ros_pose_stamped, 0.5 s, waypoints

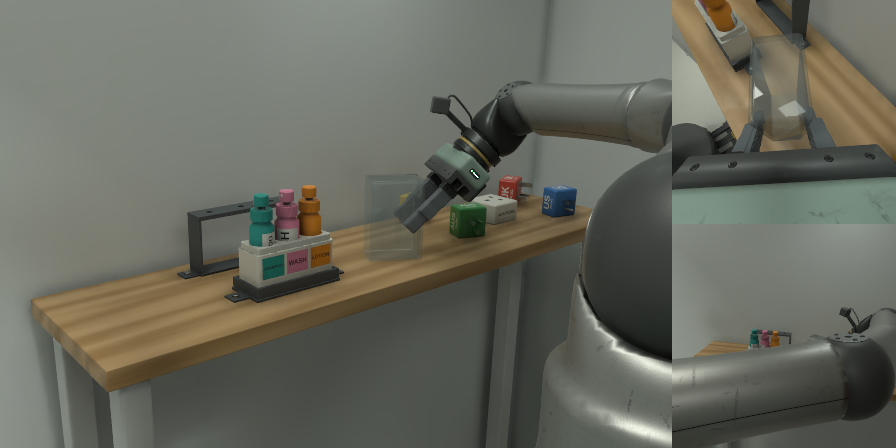R 603 -349 59, 35 62 -70, 87 -49 0, 47. Camera -118 373 343, 75 -61 -28, -63 -78 1
pose: {position: {x: 0.6034, y: -0.3495, z: 0.0591}, orientation: {x: -0.798, y: -0.465, z: -0.333, w: 0.192}}
gripper: {position: 0.0472}

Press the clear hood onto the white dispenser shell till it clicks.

pose: {position: {x: 0.6036, y: -0.3447, z: 0.0826}, orientation: {x: -0.804, y: -0.479, z: -0.313, w: 0.163}}
gripper: {position: 0.0385}
